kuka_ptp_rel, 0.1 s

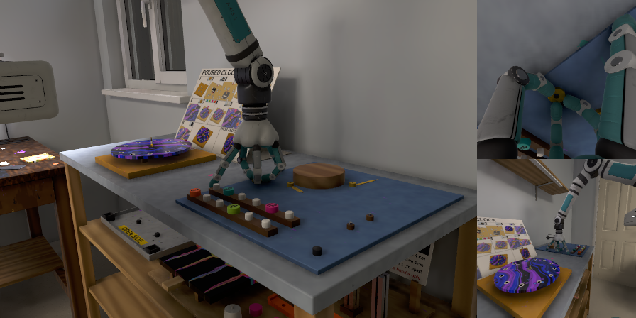R joints 1 53 97 0 30 92, 605 -10 11, 0 0 -100, -5 -100 0, 20, tips 0 -18 132, 103 -34 137, 11 15 133, -11 15 133, -102 -33 138. Torso joints 803. Base. Camera 19 -708 295, 59 77 -24, 79 -61 -4

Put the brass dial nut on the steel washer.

PTP_REL {A1 0.00, A2 -0.80, A3 0.36, A4 0.00, A5 0.43, A6 0.00}
GRIP(5.2)
SET_little({little_x 1.8, little_y 0.6, little_z 1.3})
